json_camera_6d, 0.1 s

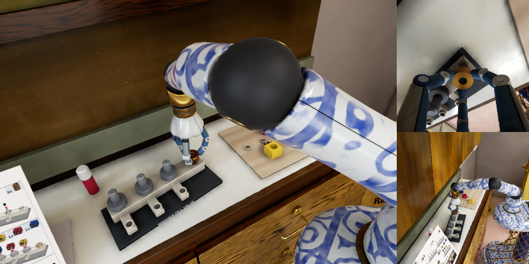R -20 65 715, 9 78 62, 79 32 -52, 35, tips 0 -26 146, 22 12 146, -22 12 146. Base. Camera 562, -9 -78 -62
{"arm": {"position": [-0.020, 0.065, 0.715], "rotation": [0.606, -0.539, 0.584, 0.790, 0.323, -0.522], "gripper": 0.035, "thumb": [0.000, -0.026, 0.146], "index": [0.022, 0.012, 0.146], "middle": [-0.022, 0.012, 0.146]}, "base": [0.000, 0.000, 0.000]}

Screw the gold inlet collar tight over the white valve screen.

{"arm": {"position": [-0.020, 0.066, 0.716], "rotation": [0.578, -0.551, 0.603, 0.811, 0.303, -0.500], "gripper": 0.035, "thumb": [0.000, -0.027, 0.146], "index": [0.023, 0.013, 0.147], "middle": [-0.023, 0.013, 0.146]}, "base": [0.000, 0.000, 0.000]}
